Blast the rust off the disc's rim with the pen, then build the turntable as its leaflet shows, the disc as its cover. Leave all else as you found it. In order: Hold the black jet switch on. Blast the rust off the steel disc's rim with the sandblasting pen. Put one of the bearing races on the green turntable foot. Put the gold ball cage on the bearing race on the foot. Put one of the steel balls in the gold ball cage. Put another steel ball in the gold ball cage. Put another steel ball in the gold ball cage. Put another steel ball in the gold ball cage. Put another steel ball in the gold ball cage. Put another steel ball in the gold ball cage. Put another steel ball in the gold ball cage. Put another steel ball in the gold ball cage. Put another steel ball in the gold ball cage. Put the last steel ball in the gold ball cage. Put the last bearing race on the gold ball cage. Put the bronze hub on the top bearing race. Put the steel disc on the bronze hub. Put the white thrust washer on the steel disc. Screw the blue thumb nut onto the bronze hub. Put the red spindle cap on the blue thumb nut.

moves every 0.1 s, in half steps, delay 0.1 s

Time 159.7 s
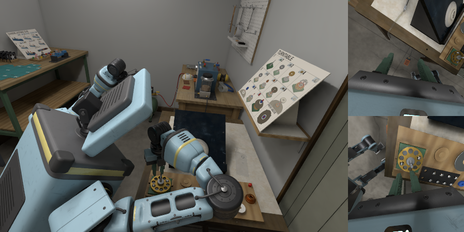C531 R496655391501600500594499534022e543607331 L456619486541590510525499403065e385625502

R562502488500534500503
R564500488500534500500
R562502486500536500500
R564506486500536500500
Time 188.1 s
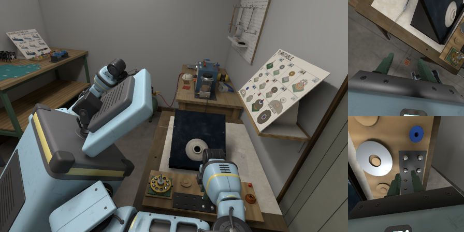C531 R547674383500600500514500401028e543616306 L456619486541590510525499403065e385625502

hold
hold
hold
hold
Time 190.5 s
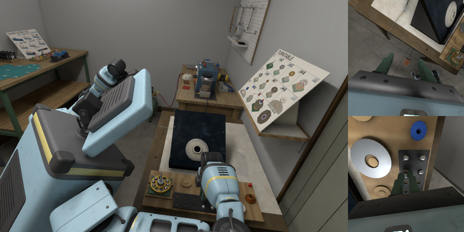C531 R545677383500600500514500401015e544618306 L456619486541591510525499403065e385625502

R447418507e495460507
R426434508e496466512
R410462510500500502500e497472520
R400484511e499474526
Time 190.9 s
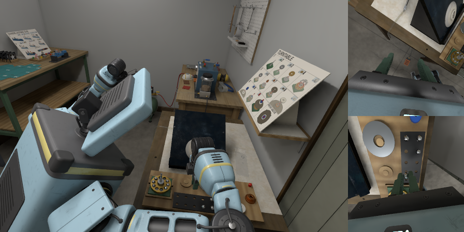C531 R532661385501600500514500401015e543611308 L456619486541590510525499403065e385625502

R396496510
R396498510
R402504511
R414512509
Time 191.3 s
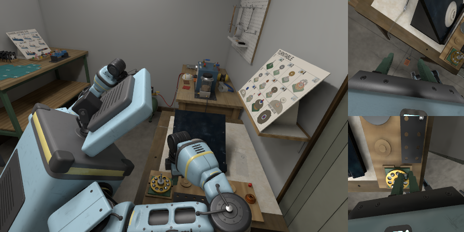C531 R510660387500600500514500401015e543606315 L456619486541590510525499403065e385625502

R443532506
R471550502
R490548501
R498532500e501508504
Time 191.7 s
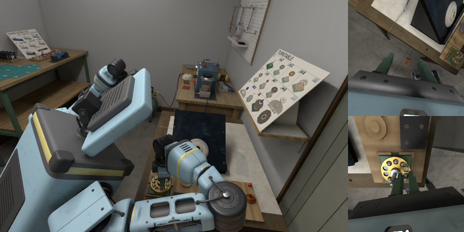C531 R500668388500600500514500401015e543606324 L456619486541591510525499403065e385625502

R500516500
hold
hold
hold
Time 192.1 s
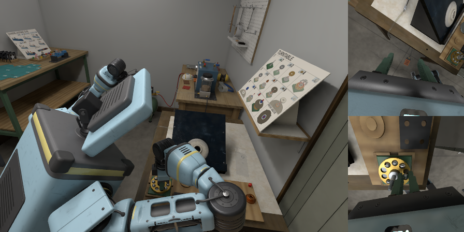C531 R499671388500600500514500401015e543608325 L456619486541590510525499403065e385625502

hold
hold
hold
hold
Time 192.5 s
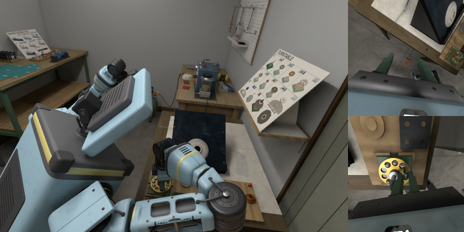C531 R500671388500600500514500401015e543608325 L456619486541590510525499403065e385625502

R502510498
R504520497
R502522498
R502520500500500498504
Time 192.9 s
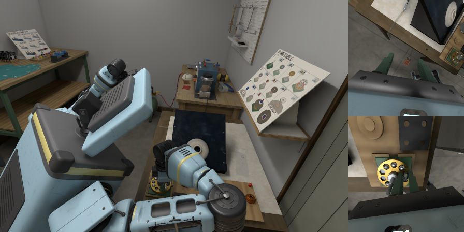C531 R500674387500600500514500401015e544609324 L456619486541590510525499403065e385625502

R500512500
R500502500
R500486500
R502470500
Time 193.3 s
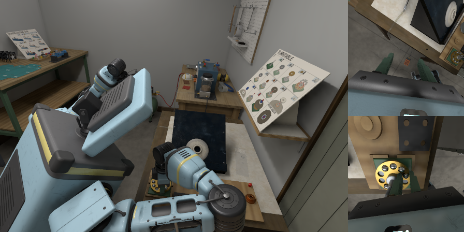C531 R500675387500600500514500401019e544610325 L456619486541590510525499403065e385625502

R504452499
R515446496500500500503
R542462487
R570484477
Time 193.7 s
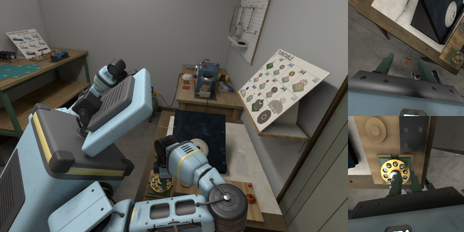C531 R503666387501600500515500401022e543606322 L456619486541590510525499403065e385625502

R589496471
R597500469500500500503e493514430
R599500467
R599500469500500500500
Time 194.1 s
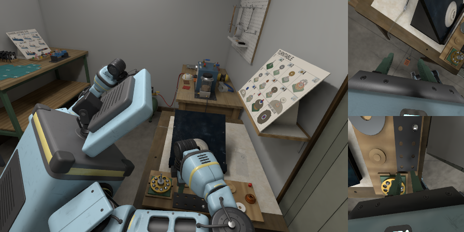C531 R522665381500600500514500401025e543609308 L456619486541591510525499403065e385626502

R597504469
R593514470
R570532477
R544546486498500498503
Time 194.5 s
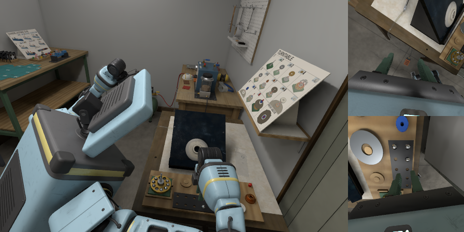C531 R542666374500600500514500401025e541614297 L456619486541590510525499403065e385626502

R521544495e501512494
R508530499e500502498
R502514500
hold
